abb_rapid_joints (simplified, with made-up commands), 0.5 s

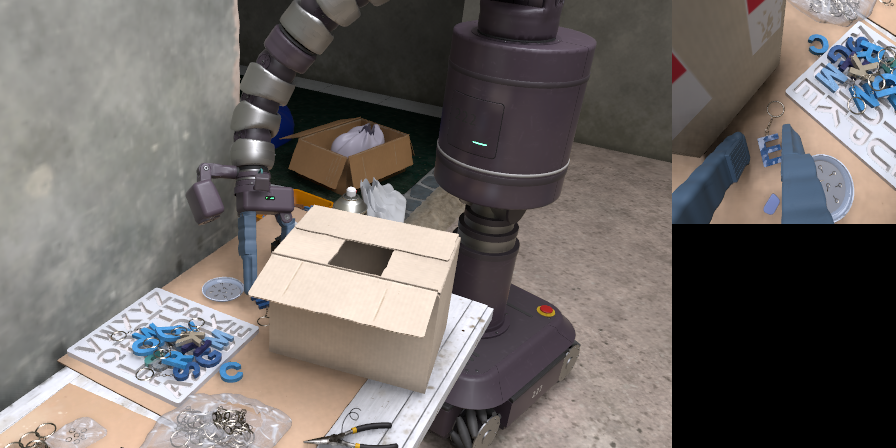R joints -11 32 25 12 54 18 30, 658 -63 38, 35 47 -81, 91 -36 19, 43. Torso joints 107. Camera 1238 695 689, -63 -61 -48, -72 69 5
MoveAbsJ [-11.3,31.7,24.9,12.5,53.8,17.6,29.7], v10, fine, tool0;
g_MoveTo 42.5;
Set_torso [107.0];

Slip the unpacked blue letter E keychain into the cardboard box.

MoveAbsJ [-11.4,32.7,24.4,12.0,56.5,17.8,29.1], v30, fine, tool0;
